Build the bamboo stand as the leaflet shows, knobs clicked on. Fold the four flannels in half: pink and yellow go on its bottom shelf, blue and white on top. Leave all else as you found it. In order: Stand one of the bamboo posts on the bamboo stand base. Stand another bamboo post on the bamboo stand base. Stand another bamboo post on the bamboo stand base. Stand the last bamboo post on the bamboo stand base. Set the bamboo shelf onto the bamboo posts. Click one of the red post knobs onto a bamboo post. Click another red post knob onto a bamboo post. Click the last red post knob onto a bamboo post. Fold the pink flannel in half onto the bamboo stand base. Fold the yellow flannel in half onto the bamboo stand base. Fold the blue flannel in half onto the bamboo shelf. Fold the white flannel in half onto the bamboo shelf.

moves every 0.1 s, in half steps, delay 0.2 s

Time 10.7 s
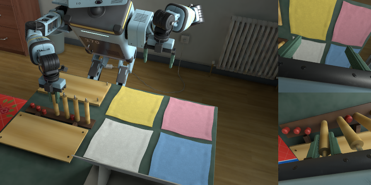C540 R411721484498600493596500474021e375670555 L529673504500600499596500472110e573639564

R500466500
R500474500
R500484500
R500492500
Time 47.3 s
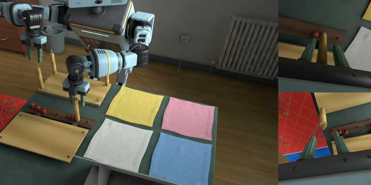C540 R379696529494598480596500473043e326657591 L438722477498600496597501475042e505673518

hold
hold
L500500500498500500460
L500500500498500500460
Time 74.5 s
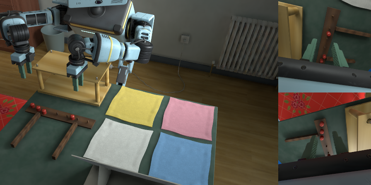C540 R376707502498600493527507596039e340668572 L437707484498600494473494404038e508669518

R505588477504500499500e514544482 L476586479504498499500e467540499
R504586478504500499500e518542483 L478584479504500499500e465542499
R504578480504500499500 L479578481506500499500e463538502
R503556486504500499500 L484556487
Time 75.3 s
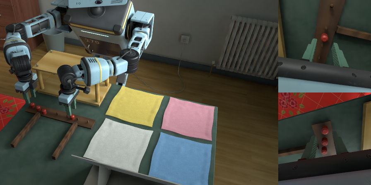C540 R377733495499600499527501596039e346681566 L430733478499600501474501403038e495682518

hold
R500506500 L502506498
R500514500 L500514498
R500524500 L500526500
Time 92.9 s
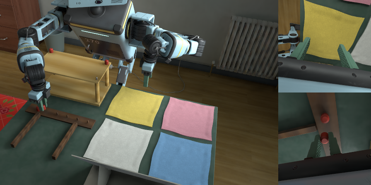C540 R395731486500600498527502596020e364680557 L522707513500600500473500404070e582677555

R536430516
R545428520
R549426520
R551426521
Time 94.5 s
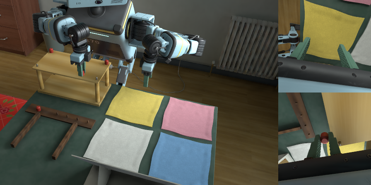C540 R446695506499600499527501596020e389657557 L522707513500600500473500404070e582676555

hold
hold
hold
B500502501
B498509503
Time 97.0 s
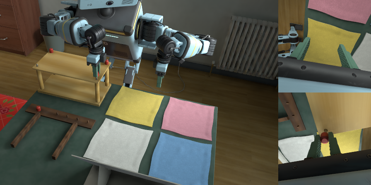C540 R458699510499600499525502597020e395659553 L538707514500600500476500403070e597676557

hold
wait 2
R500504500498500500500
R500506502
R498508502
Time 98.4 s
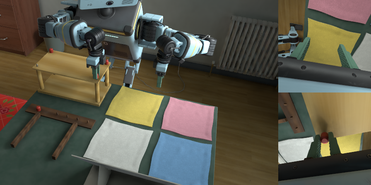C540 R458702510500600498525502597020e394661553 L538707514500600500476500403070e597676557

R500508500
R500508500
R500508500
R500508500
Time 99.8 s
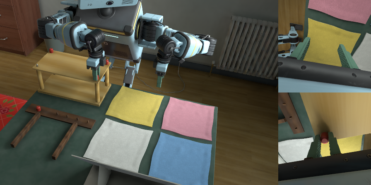C540 R458704511500600497525503597020e393662552 L538707514500600500476500403070e597676557

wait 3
R500510500
R500506500
R500500500
R500496500
R500494500
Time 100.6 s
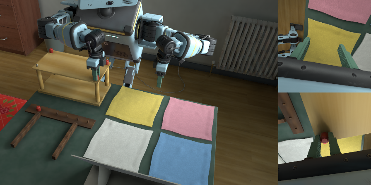C540 R458704511500600498525502597020e393662552 L538707514500600500476500403070e597676557

R500494500
hold
hold
hold
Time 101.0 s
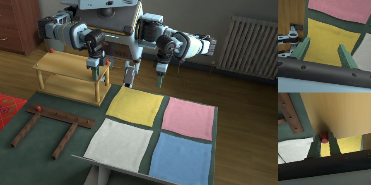C540 R458704511500600498525502597020e393662552 L538707514500600500476500403070e597676557

R500500500
R500502500500500500512
hold
hold
R500502500
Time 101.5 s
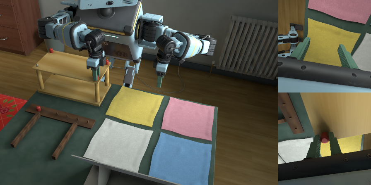C540 R458704510500600498525502597032e393662552 L538707514500600500476500403070e597676557

hold
hold
hold
R500492500e497488505
R500482500
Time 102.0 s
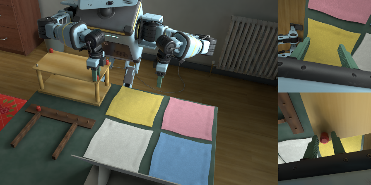C540 R458704510500600498525502597032e393662552 L538707514500600500476500403070e597676557

R498468500
R496460499
R478460496
R459470491
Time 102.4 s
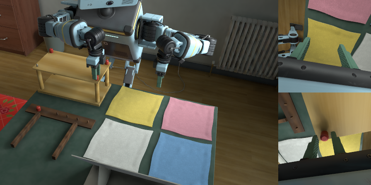C540 R457699510500600498525502597032e394658553 L538707514500600500476500403070e597676557

R434482484
R418494481
R410500479e442500514
R408500479502502500500
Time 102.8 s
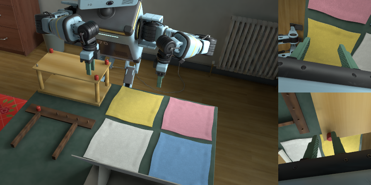C540 R447694508500600498525502597032e386658555 L538707514500600500476500403070e597676557

R406498478
R406500478
R406500480
R408502481
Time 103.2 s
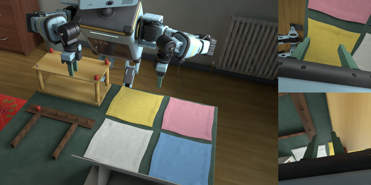C540 R424693502500600499526501597032e374659558 L538707514500600500476500403070e597676557

R412508480500502500500e464506515
R421520479e469508514
R434540482e472520508
R448562483e474532505
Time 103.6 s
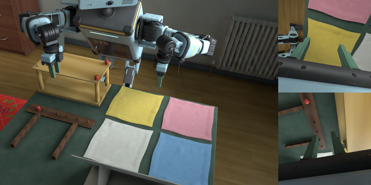C540 R407695498500600499526501596032e366661562 L538707514500600500476500403070e597676557

R458578485e477536503
R462584486
R462588486
R464586484
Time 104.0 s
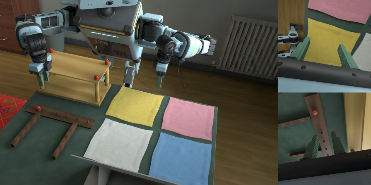C540 R396709494500600499526501596032e360669563 L538707514500600500476500403070e597676557

R466584487
R468576487500500502500
R477556491
R487534493
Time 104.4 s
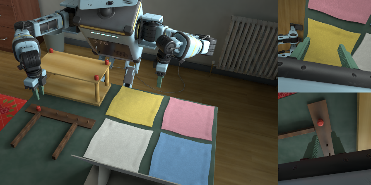C540 R389727491500600499526501596032e358678563 L538707514500600500476500403070e597676557

R493514496
R498504500
hold
hold
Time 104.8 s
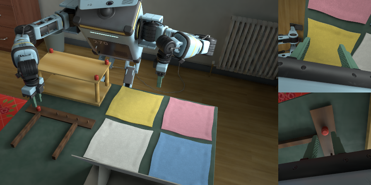C540 R386734490499600499526501596032e358681563 L538707514500600500476500403070e597676557

R500504500
R500512500
R500522500e500504500
R500528502
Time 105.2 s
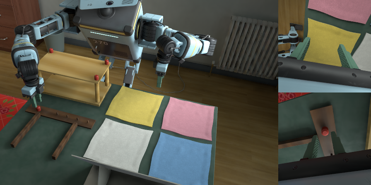C540 R386735490499600499526501596032e358681563 L538707514500600500476500403070e597676557

R500532502
R500532502
R502524500
R500516500
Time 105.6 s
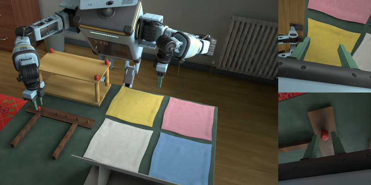C540 R386741490499600499526501596032e358684563 L538707514500600500476500403070e597676557

hold
hold
R500500500500502500468
hold
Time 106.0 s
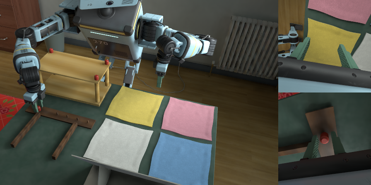C540 R386744490499600499526501596032e358685563 L538707514500600500476500403070e597676557

hold
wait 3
R500490500
R502480500
R502462502
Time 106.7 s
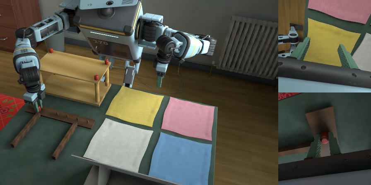C540 R386743490499600499527501596020e358685563 L538707514500600500476500403070e597676557

R501446504
R498434508e492462507
R497428514
R495422523
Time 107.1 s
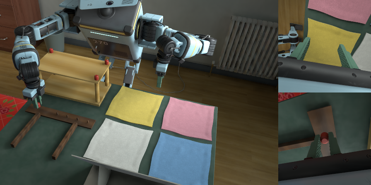C540 R386734491499600499527502596020e357679564 L538707514500600500476500403070e597676557

R493418531
R490414537
R490414539e479458524
R489416541e480456528
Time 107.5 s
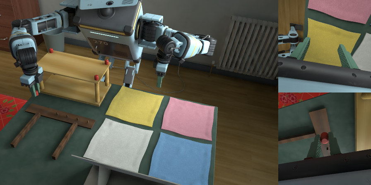C540 R385717497499600498527502596020e352671568 L538707514500600500476500403070e597676557

R491420543502498498500
R491438553
R490458565
R490482578
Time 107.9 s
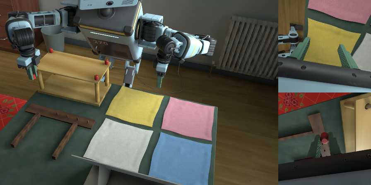C540 R382699506500600499526501596020e347664574 L538707514500600500476500403070e597676557

R491500582e451504557
R492512576e458504553
R493516562
R494516540
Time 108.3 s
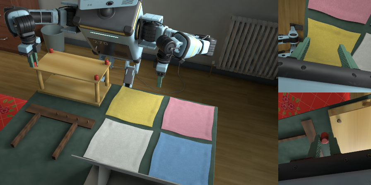C540 R380696523499600499526501596020e337664586 L538707514500600500476500403070e597676557

R497510522
R500506510
hold
hold
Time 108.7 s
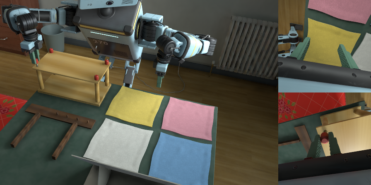C540 R379699531500600499526501596020e334665590 L538707514500600500476500403070e597676557

hold
hold
R500504498
R500506498500500502500
R500508500
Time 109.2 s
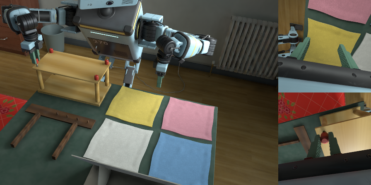C540 R379699531500600499526501596020e334666590 L538707514500600500476500403070e597676557

R500510500
R498510500
R498510500
R500508500
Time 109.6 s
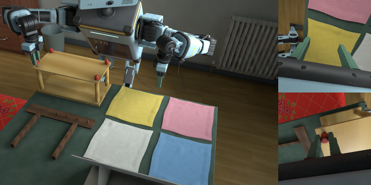C540 R379701530499600499526501596020e334666590 L538707514500600500476500403070e597676557

R500508500
R500508500
R500510500
R500510500
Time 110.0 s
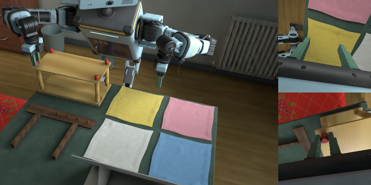C540 R379703530499600499526501596020e334667590 L538707514500600500476500403070e597676557

R500508500
R500510500
R500512500
R500516500500500500500
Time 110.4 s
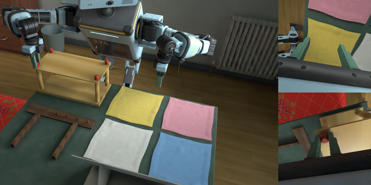C540 R379704530499600499526501596020e333668590 L538707514500600500476500403070e597676557

hold
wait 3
R498510498
R498504498
R500500498
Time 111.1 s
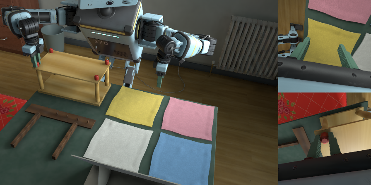C540 R379704531499600499526502596020e333668590 L538707514500600500476500403070e597676557

R500496500
hold
hold
hold
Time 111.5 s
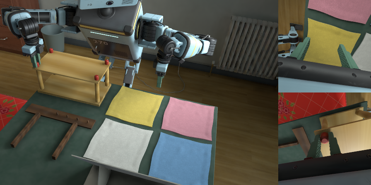C540 R379704530499600499526501596020e333668590 L538707514500600500476500403070e597676557

hold
hold
R500500500
R500502500500500500520
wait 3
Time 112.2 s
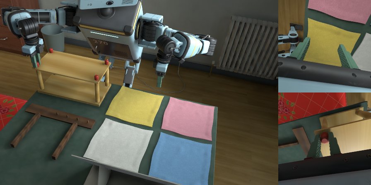C540 R379704530499600499526501596033e333668590 L538707514500600500476500403070e597676557

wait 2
R500492500 L496498497
R500484500 L491494496
R500468498 L484486490
R502458498500500500503 L476480487
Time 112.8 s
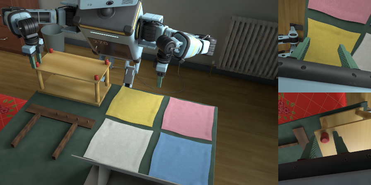C540 R379703530499600499526501596040e334668590 L537707514500600500476500403070e596675556

R514456493e515474487 L465478482
R528462485500500500507e521472480 L454480478500500500503
R547476473e532476464 L444482474
R561488464500500500507 L437484470500500500506
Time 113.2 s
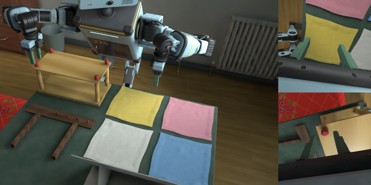C540 R381695529499600499526501596049e337663587 L531703510500600500476500403070e590673549

R570498459 L431486469
R575498456500500500507 L429484469498502500508
R576500457 L428486471
R576500459500498500507e561488451 L428486471e437474458
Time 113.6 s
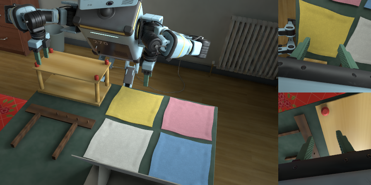C540 R395692522499600499526501596062e347660575 L517699504500600501476501403071e578669537

R574500458e563488454 L427486468e436470466
R575498456498500498507e566490457 L429484469500500500504e436462472
R576500457e570494457 L429486469e432468474
R574500458500500500506e573496462 L429484469498500500500
